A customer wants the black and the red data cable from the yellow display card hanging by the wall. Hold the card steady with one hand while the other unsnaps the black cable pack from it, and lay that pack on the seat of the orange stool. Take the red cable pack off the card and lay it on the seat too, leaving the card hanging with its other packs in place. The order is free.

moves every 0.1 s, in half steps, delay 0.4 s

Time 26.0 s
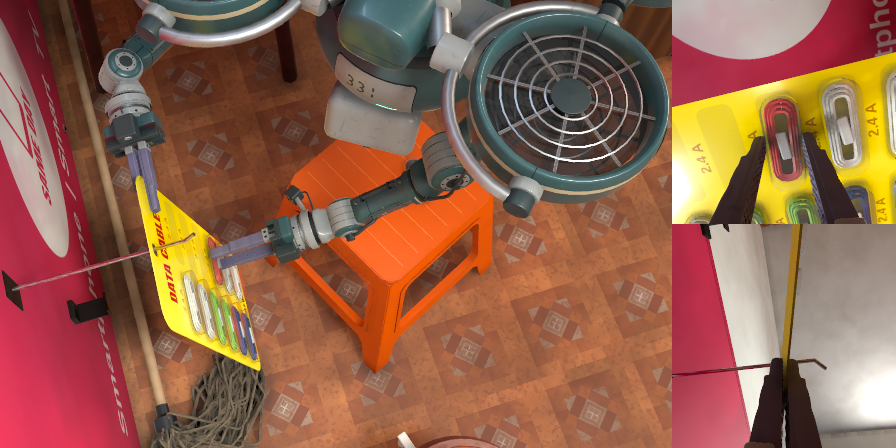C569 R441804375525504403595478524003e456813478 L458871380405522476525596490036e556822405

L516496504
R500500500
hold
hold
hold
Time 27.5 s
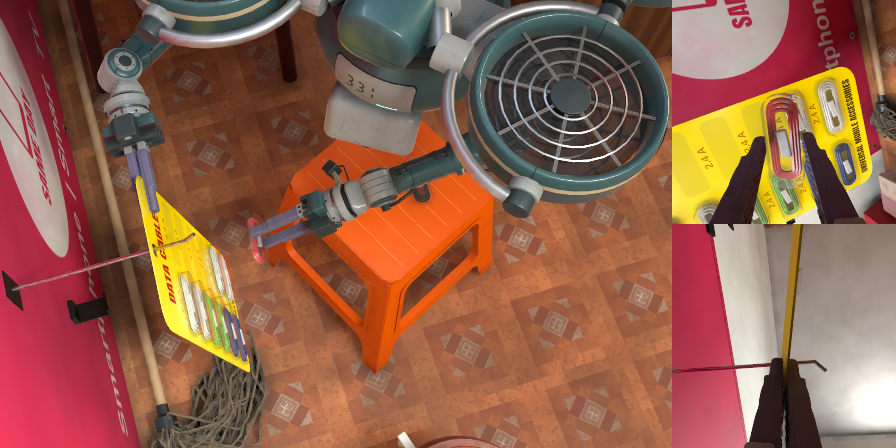C569 R441804375525504403595482524003e456813478 L476871390412542477544589492036e579827420

L561520545515494465500
L561520545514496463500
R500500500 L558518544514496463500e490486532
L558516544514494463500e489486526
L558518542514494463500
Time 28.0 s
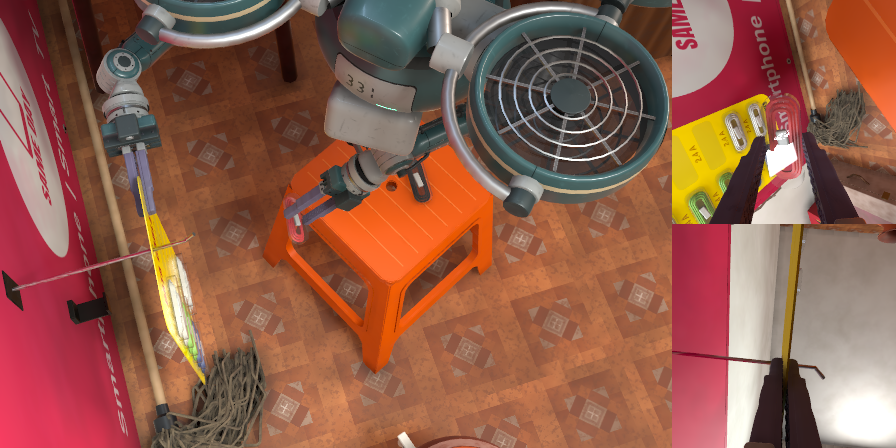C569 R440804375524504403597501524003e456813477 L494876403433572480573569504036e584823436

L555518540514496463500
L555518538514496463500
L554516537514496463500e481498506
L554516535514496463500e485506492
L548520530513496465500e488512481
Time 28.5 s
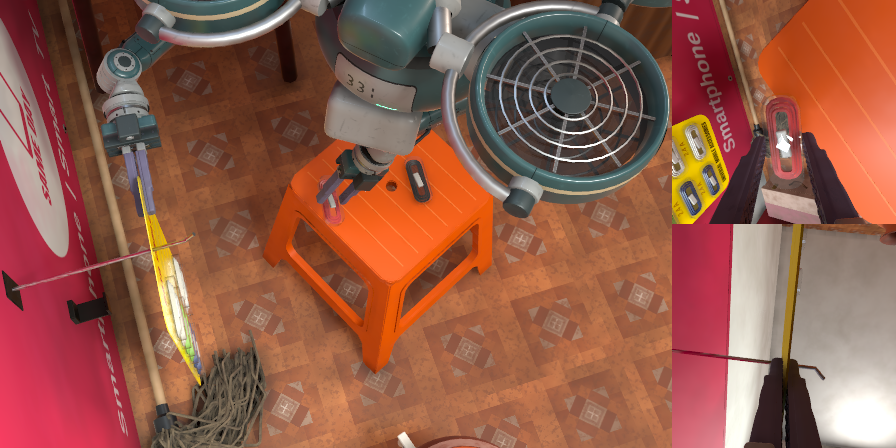C569 R440804375524504403597502524003e456813477 L508880412458590487589544514036e583819444

L536536523509496474500e493514475
L523552514506498484500e493512475
L512554507504500493500
L502542501
L500524500
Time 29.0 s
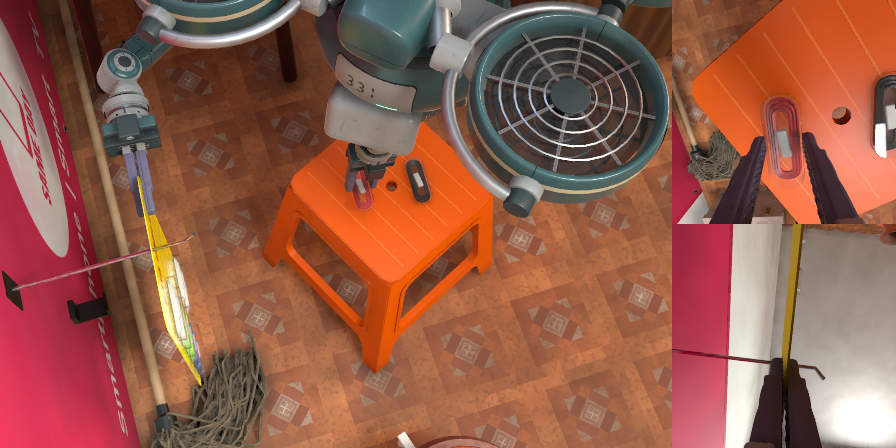C569 R440804375524504403597502524003e457813477 L524885422492600497597508521036e579819445

hold
hold
hold
hold
R500500500501498502540 L498508499499500498517
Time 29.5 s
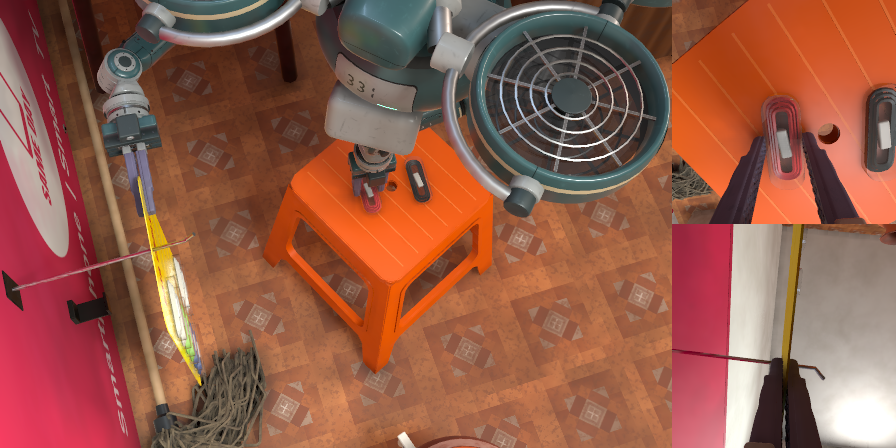C569 R440804375523504403597502524003e457813477 L527895424500600500598500522036e578821441

R500500500501498502540
R500500500500500500540
R498500501502500499540
R498500501502500499540
R500500500500500500539
L500500500
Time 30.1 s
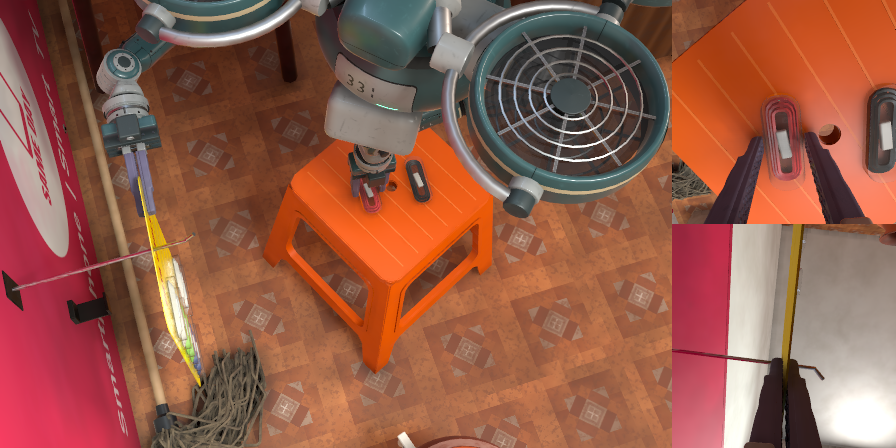C569 R440804375524504403597503524003e457813477 L527896424500600500598500522046e578821441

hold
hold
hold
R498498509 L500490500
R495498524 L500472500
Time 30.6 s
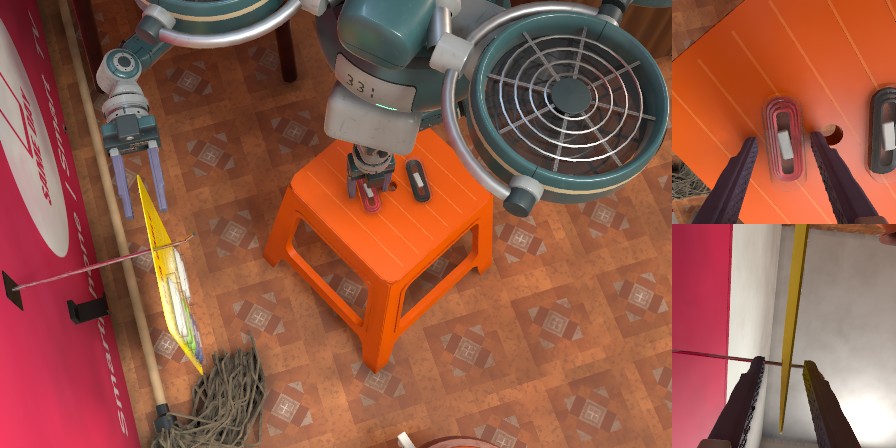C569 R440804375524504403597502524043e457813477 L527896424500600500598500522053e577821440

R489498541 L506454500
R486498552 L518446499
R484498561 L536454496
R482498570 L552468491
R483498571 L555480490
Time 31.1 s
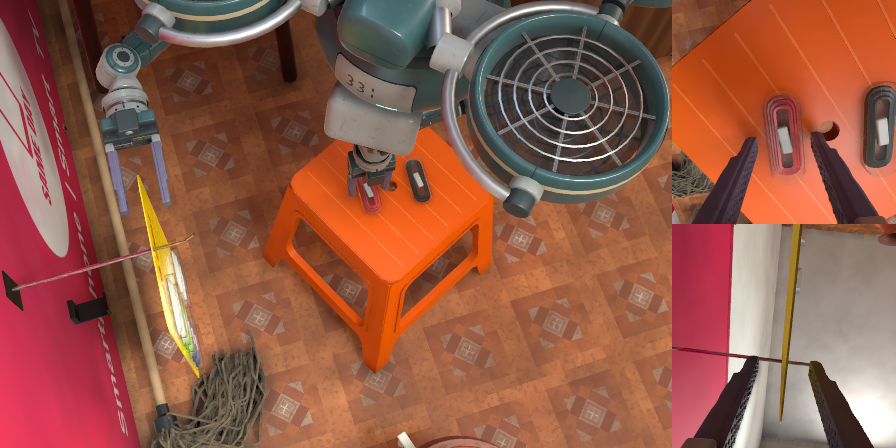C569 R439804378524504403597502524050e457813479 L527893423500600500598500522053e578821441

R483498565 L550486492
R487498548 L534492494
R494498523 L516496498
hold
hold
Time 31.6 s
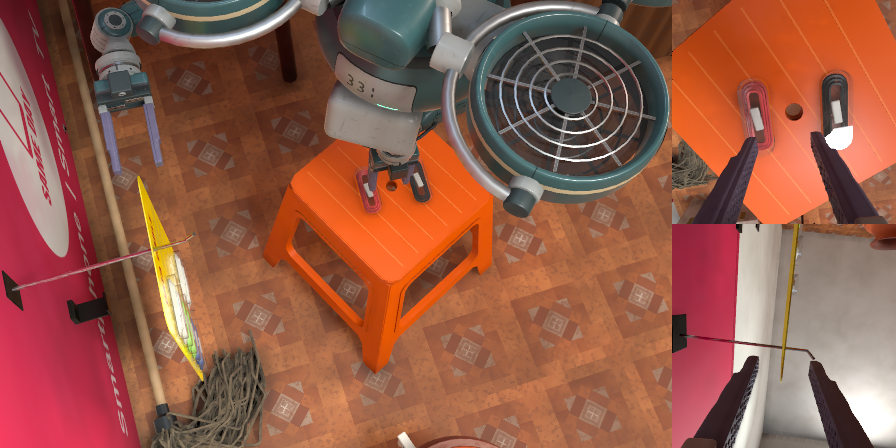C569 R435803394524505403597502524050e461812488 L537883422500600500598500522053e586819444

hold
hold
hold
hold
hold
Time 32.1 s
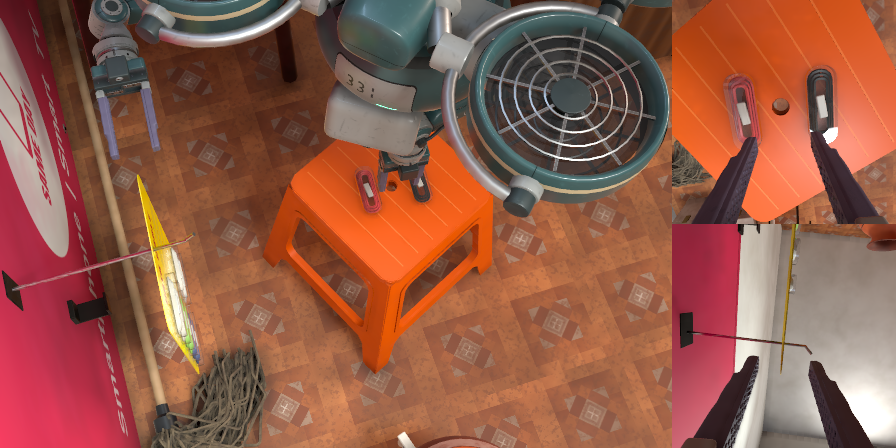C569 R434803399524504403597502524050e463811490 L540883421500600500598500522053e590818445

hold
hold
hold
hold
hold
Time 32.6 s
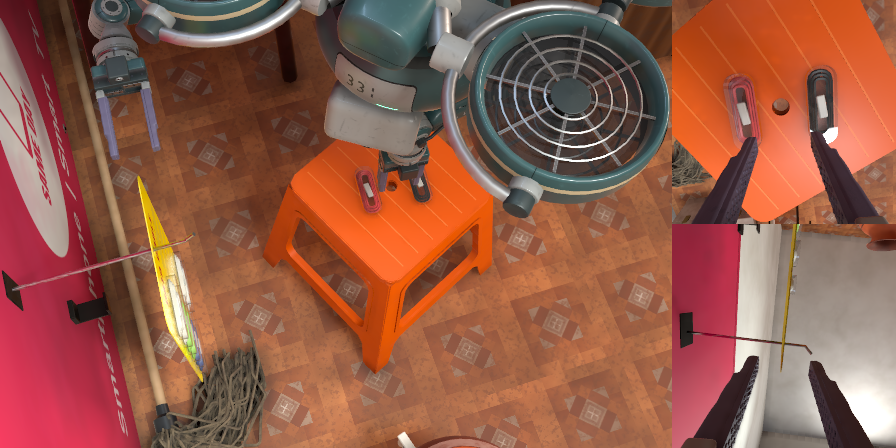C569 R434803399524504403597502524050e463811490 L540883421500600500598500522053e590818445

hold
hold
hold
hold
hold
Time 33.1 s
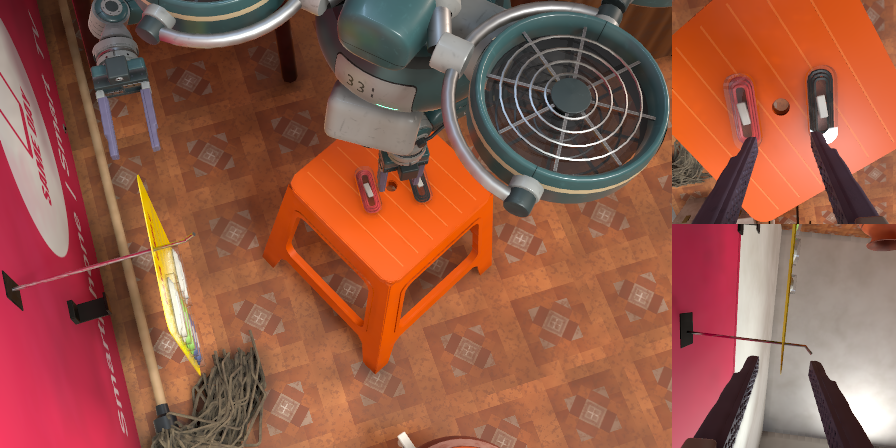C569 R434803399524504403597502524050e463811490 L540883421500600500598500522053e590818445

hold
hold
hold
hold
hold
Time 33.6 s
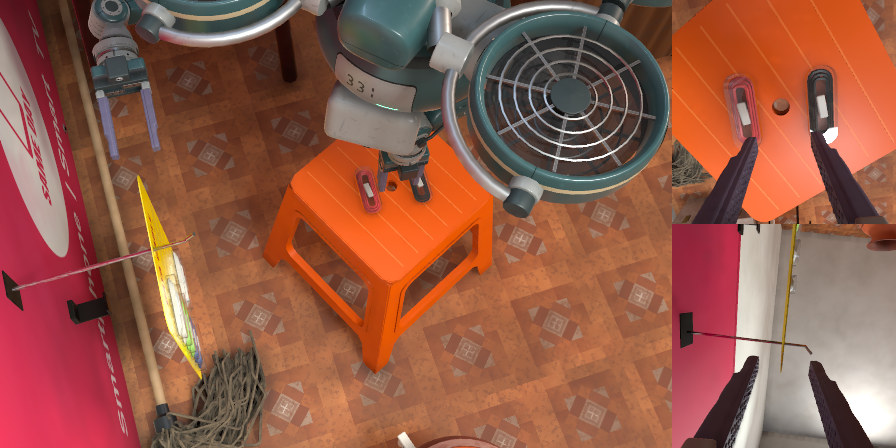C569 R434803399524504403597502524050e463811490 L540883421500600500598500522053e590818445

hold
hold
hold
hold
hold
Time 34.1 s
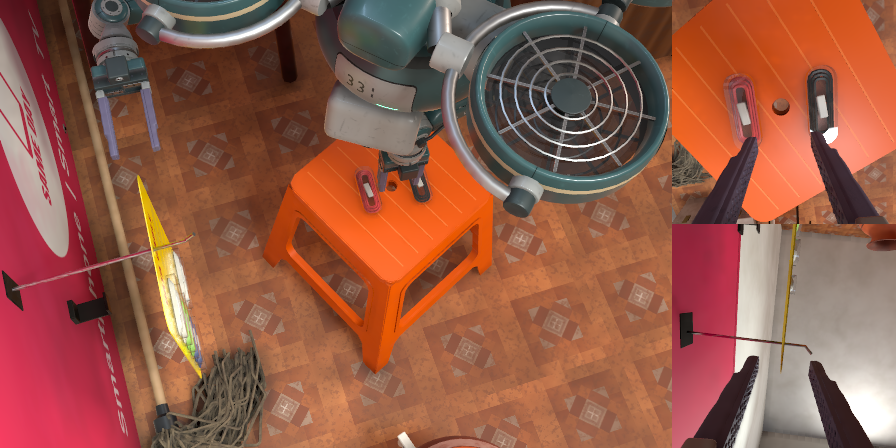C569 R434803399524504403597502524050e463811490 L540883421500600500598500522053e590818445

hold
hold
hold
hold
hold
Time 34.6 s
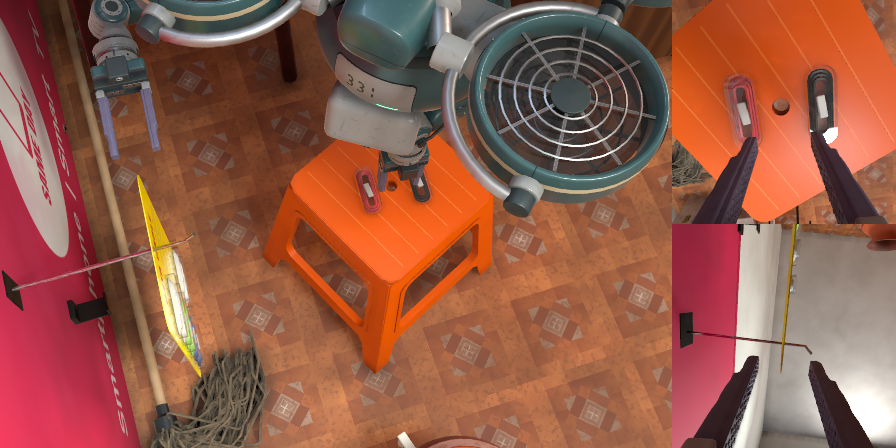C569 R434803399524504403597502524050e463811490 L540883421500600500598500522053e590818445

hold
hold
hold
hold
hold
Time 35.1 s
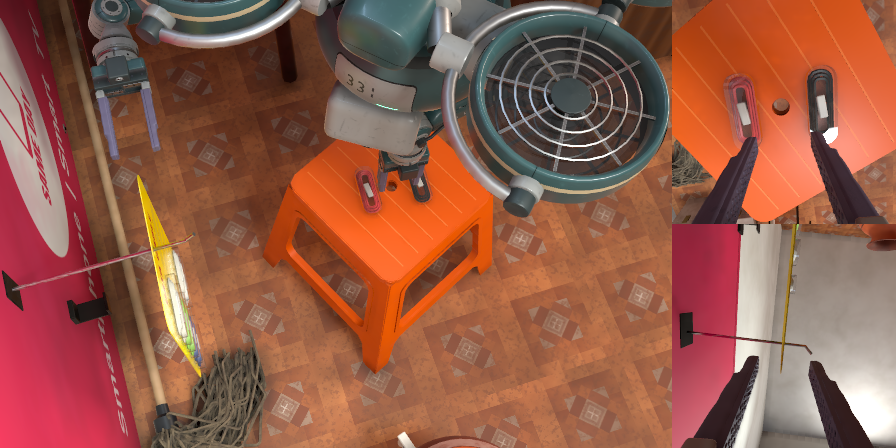C569 R434803399524504403597502524050e463811490 L540883421500600500598500522053e590818445

done
